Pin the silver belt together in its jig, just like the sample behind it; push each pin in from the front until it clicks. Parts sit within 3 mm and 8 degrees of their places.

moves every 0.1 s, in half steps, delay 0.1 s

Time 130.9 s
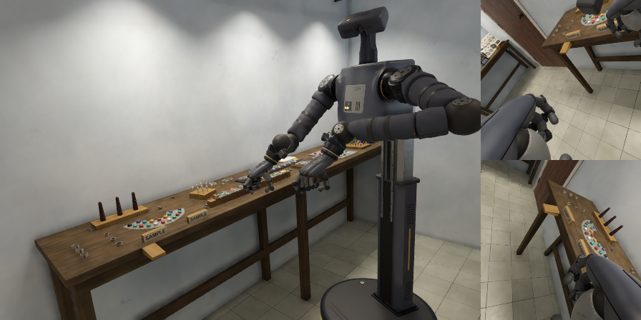C513 R508603546499600497400499491029t516517607i517577608m507544574r490540566l479539560e551570627 L549589495499600500599501513028t516483607i517423608m506456574r490460566l479461560e636529448

L489506495 B545500500
B554500500
B559500500
B559500500
B556500500
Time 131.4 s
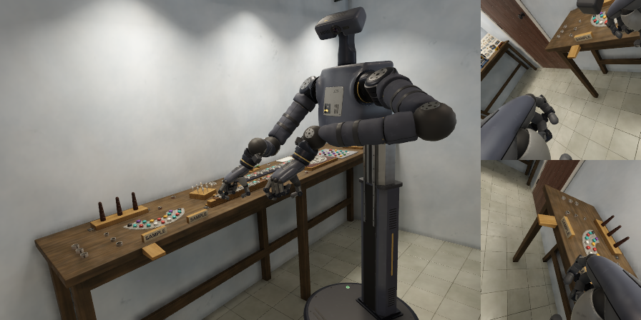C513 R477604535500600497400500491029t516517607i517577608m507544574r490540566l479539560e524570618 L518590484500600501599500513028t516483607i517423608m506456574r490460566l479461560e609529439

B548500500
B537500500
B523500500
B509500499
B501500491
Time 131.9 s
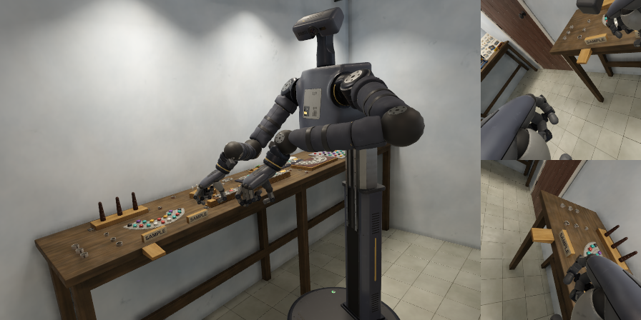C513 R463604531500600498400500491029t516517607i517577608m507544574r490540566l479539560e508569612 L504590480501600501599499513028t516483607i517423608m506456574r490460566l479461560e593529434

B499500477
L500498504 B499500460
R494504503 B500500447
R493504505 B500500437
B500500431
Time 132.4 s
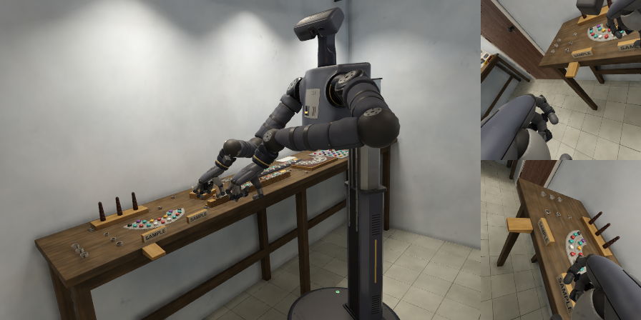C513 R459604552500600498400500506029t516517607i517577608m507544574r490540566l479539560e515570626 L492590496500600501600500498028t516483607i517423608m506456574r490460566l479461560e572530436

L502498504498502500500 B500500429
B500500431
B500500436
B500500445
L500500498 B500500458
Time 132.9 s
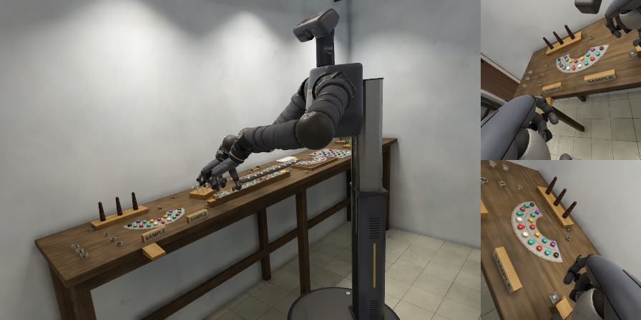C513 R459604590499600497405500532029t516517607i517577608m507544574r490540566l479539560e531570645 L476590527500600500596500471028t516483607i517423608m506456574r490460566l479461560e539530447

B500500473
R502498496 L503498496 B500500488
R501498494
L502500496502498500500
L500500498
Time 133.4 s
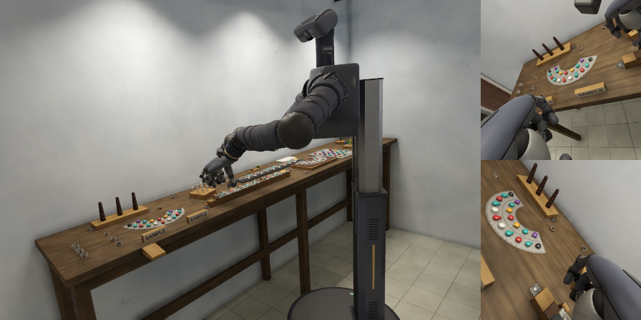C513 R460603594499600498406500535029t516517607i517577608m507544574r490540566l479539560e535570648 L475589530500600500595500468028t516483607i517423608m506456574r490460566l479461560e533530450

hold
hold
hold
hold
R503502528500504500500t500499500i499502500
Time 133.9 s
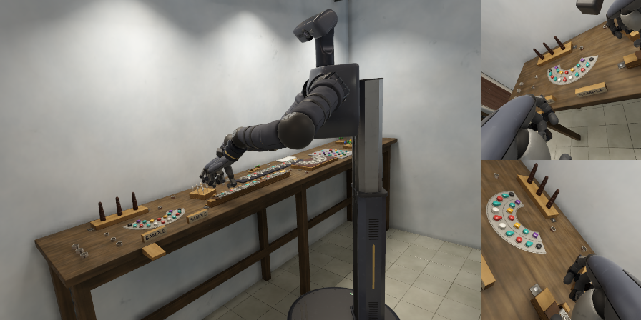C513 R460603594499600498406500535029t516517607i517577608m507544574r490540566l479539560e535570648 L475589530500600500595500468028t516483607i517423608m506456574r490460566l479461560e533529450

R505504560500508500500
R508506586500510500500
R510504598500512500500
R512504603500512500500e532494567
R510506603502512498500e532490567
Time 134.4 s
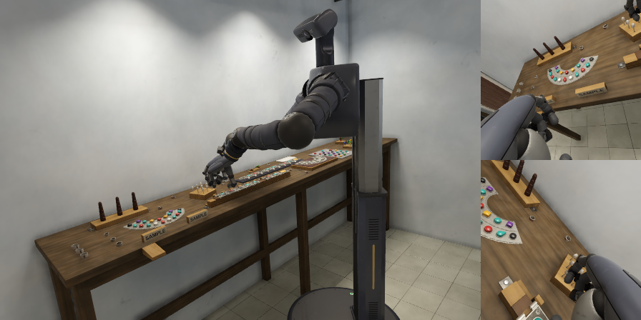C513 R462605616498600498410500544031t516516607i516578608m507544574r490540566l479539560e542570662 L475589530500600500595500468028t516483607i517423608m506456574r490460566l479461560e533530450

R511506605502514498500e536488562
R511506605500514500500e537488558
R511506605500514500500e539486556
R511506605502514500500e536484552
R511506605502514500500
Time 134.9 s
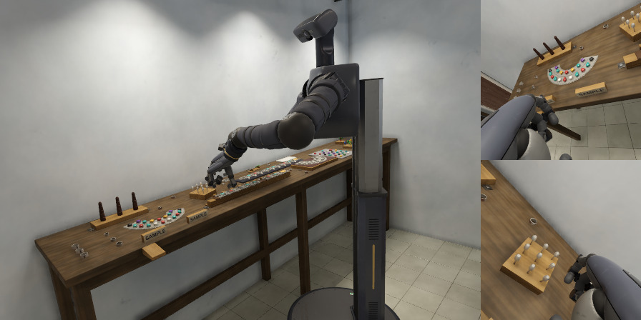C513 R465606644499600499416500555031t516516607i516578608m507544574r490540566l479539560e552566678 L475589530500600500595500468028t516483607i517423608m506456574r490460566l479461560e533529450

R511506605502512500500
R510506603500512498500
R510506603500514500500
R511506605502514500500
R511506605502514500500e526472535
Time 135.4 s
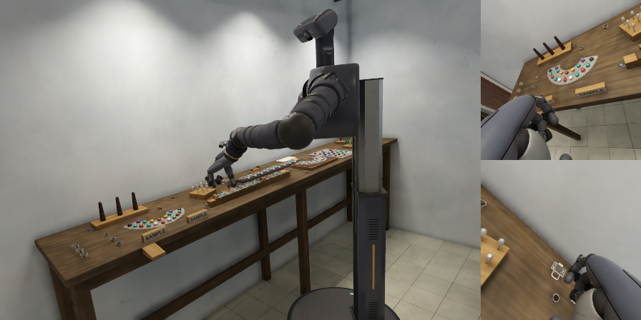C513 R468608675500600500425500566031t516516607i516578608m507544574r490540566l479539560e562561689 L475589530500600500595500468028t516483607i517423608m506456574r490460566l479461560e533530450

R510508603500514500500
R510514602500512500500
R509536588502510500500
R506556570502510500500
R505564540
